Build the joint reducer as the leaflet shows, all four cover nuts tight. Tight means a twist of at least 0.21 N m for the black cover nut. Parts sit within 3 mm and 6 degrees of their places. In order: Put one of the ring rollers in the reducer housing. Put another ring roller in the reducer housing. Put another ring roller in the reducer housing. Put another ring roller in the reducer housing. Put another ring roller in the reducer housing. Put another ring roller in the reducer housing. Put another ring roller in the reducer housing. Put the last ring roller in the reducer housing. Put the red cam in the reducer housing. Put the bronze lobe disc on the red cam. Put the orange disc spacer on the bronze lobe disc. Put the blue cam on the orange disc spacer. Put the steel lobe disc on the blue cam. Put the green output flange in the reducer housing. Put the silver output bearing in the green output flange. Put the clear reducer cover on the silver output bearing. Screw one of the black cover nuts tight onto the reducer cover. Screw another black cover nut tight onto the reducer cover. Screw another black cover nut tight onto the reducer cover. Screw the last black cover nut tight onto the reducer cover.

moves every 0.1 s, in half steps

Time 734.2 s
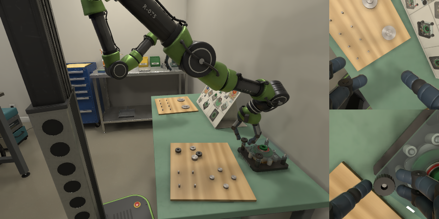C524 R586612413500600500579500439030t500476645i512523646m488523646e522520387 L516553529516598509587490453057t500531645i512443647m488471647e433545488

R496496500
Rt500504500i500496500m500496500
Rt500499500i500496500m500496500
Rt500499500i500496500m500496500
Ri500496500m500496500
Rt500502500i500499500m500498500
Rt500512496i500492497m500492497
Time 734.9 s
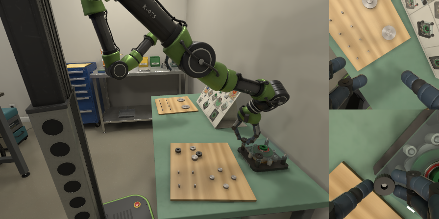C524 R586611413500600500579500439022t500478645i512518647m488518647e522520387 L516553529516598509587490452057t500531645i512443647m488471647e433545488

Rt500519492i500487494m500486494
Rt500520491i500485493m500484493
Rt500520492i500484494m500484494
Ri500483494m500484494
Rt500520492m500483494
Rt500520491i500483493m500483493
R498496498500506500500
R498496500500522500500
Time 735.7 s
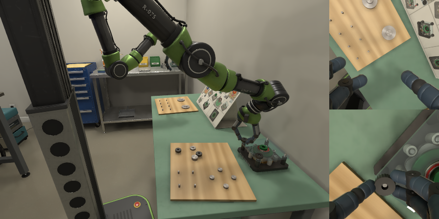C524 R586612413500600500578500437018t500481644i512516646m488516646e522520387 L516553529516598509587490453057t500531645i512443647m488471647e433545488

R498496500500538500500
R498496500500550500500t500522491i500482493m500482493
R498496500500550500500t500524489i500480492m500480492
R498496500500540500500t500525488i500479491m500479491
R498496500500528500500
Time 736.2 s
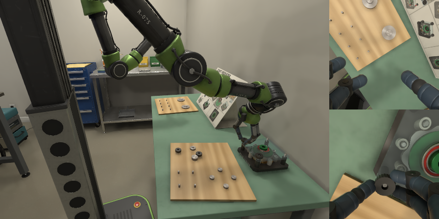C524 R586612413500600500555500417017t500481644i512516646m488516646e516526385 L516553529516598509587490452057t500531645i512443647m488471647e433545488

R498496500500522500500
R498496500502520498500
R498496498502518498500
R498498500500496500500
hold
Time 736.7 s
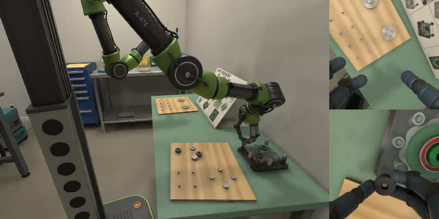C524 R586612413500600500549500413017t500481644i512516646m488516646e513528384 L515553529516598509587490453057t500531645i512443647m488471647e433545488

hold
hold
hold
R496496498500508500500
R496496498500516500500
R496496498500524500500
